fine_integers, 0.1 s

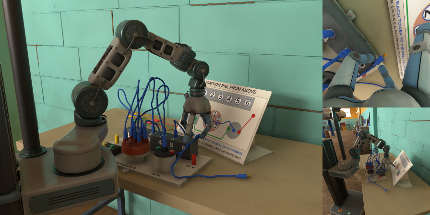R 550 112 85, -1 0 -100, 64 -77 0, 25, tips 0 -22 157, 124 0 138, 0 22 158, -124 0 138. Base. Camera -78 -905 529, 41 87 -27, 90 -43 -2
54975,11211,8506,29551,10600,-123,2496,0,-2184,15722,12392,0,13823,0,2212,15780,-12382,0,13833,0,0,0

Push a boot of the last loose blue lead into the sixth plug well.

55102,11274,8297,29440,10705,-210,2514,0,-2193,15720,12409,0,13862,0,2226,15777,-12437,0,13819,-2,0,-1
